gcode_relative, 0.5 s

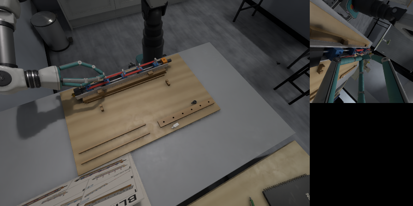R 397 -431 108, -3 91 -41, 0 41 91, 2, tips 0 -4 198, 8 4 199, -8 4 199. Base. Camera 851 -419 607, -43 23 -87, 43 90 3

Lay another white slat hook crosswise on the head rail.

G91 G1 X0.5 Y4.0 Z-8.6 A-5.8 B0.1 C-0.6 S0.0
